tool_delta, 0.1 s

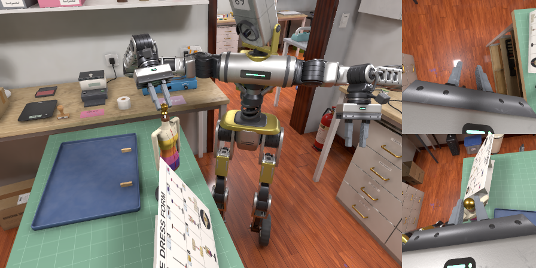R -116 363 696, 34 70 -63, -88 0 -48, 25. L 477 467 637, -3 87 -49, -100 0 6, 31. Base. Camera 751, 0 56 83, 100 0 0

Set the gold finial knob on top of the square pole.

R499500501500500500492 L500500500 B500500500
